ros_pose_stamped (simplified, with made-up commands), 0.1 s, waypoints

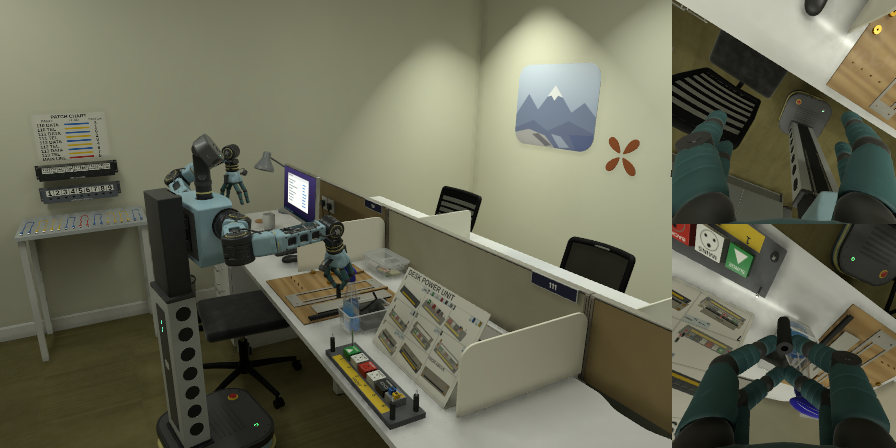R 317 -514 990, 24 11 -96, -35 94 2, 9, tips 19 -12 131, 19 13 131, -19 6 128, -19 -6 128. L 309 322 1127, 0 1 -100, 34 -94 0, 112, tips 19 66 131, 19 -66 131, -19 -66 131, -19 66 131. Base. Camera -604 -1815 1672, 55 79 -28, 82 -58 -2
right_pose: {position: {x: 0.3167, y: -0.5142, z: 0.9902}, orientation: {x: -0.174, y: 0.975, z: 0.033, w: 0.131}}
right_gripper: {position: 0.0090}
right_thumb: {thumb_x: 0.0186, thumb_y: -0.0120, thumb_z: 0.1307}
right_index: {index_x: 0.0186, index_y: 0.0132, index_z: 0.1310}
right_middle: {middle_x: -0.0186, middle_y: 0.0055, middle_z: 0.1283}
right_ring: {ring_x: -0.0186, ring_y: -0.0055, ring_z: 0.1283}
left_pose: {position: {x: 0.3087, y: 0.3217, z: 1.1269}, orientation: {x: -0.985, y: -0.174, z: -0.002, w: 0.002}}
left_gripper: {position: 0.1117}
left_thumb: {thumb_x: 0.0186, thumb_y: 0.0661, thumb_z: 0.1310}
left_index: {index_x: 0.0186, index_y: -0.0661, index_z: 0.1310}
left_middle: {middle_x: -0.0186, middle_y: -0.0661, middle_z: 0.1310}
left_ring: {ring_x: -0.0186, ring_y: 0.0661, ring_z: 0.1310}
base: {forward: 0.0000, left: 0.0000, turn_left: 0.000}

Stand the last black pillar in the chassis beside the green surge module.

right_pose: {position: {x: 0.3369, y: -0.5587, z: 0.9201}, orientation: {x: -0.189, y: 0.973, z: 0.025, w: 0.129}}
right_gripper: {position: 0.0000}
right_thumb: {thumb_x: 0.0186, thumb_y: 0.0012, thumb_z: 0.1245}
right_index: {index_x: 0.0186, index_y: -0.0076, index_z: 0.1208}
right_middle: {middle_x: -0.0186, middle_y: -0.0074, middle_z: 0.1213}
right_ring: {ring_x: -0.0186, ring_y: 0.0068, ring_z: 0.1210}
left_pose: {position: {x: 0.3092, y: 0.3220, z: 1.1266}, orientation: {x: -0.985, y: -0.174, z: -0.001, w: 0.002}}
base: {forward: 0.0000, left: 0.0002, turn_left: 0.000}
